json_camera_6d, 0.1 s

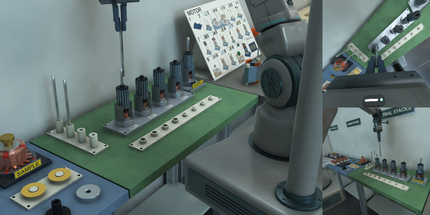R -121 -239 1247, 1 90 43, 97 -12 23, 8. Camera 1407, -1 -90 -43
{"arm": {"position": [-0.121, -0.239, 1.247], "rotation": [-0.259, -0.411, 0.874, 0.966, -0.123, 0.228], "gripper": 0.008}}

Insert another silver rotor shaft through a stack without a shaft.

{"arm": {"position": [-0.079, -0.255, 1.268], "rotation": [-0.258, -0.412, 0.874, 0.966, -0.124, 0.226], "gripper": 0.000}}
